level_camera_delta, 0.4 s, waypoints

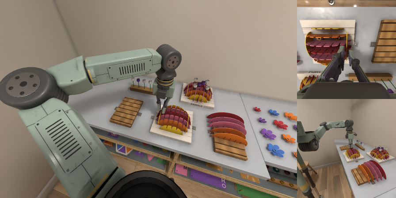R 63 415 370, 0 100 0, -95 0 31, 10. Base. Camera 514, 0 70 72, 100 0 0

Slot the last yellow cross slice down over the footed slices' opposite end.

R500497500500566500500 B500500500
